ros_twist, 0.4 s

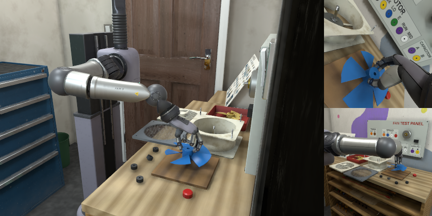R 496 -316 75, 4 1 -100, 99 16 4, 31, tips 13 18 104, 20 61 105, 5 61 105, -9 34 50. Base. Camera 717 -1015 463, -39 86 -33, 91 41 0

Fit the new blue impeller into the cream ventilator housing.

twist: {linear: {x: 0.000, y: 0.001, z: 0.021}, angular: {x: 0.00, y: 0.00, z: 0.00}}
gripper: {position: 0.016}
thumb: {thumb_x: 0.000, thumb_y: 0.000, thumb_z: 0.000}
index: {index_x: 0.000, index_y: 0.000, index_z: 0.000}
middle: {middle_x: 0.000, middle_y: 0.000, middle_z: 0.000}
ring: {ring_x: 0.000, ring_y: 0.003, ring_z: -0.006}
cmd_vel: {linear: {x: 0.000, y: 0.000}, angular: {z: 0.000}}
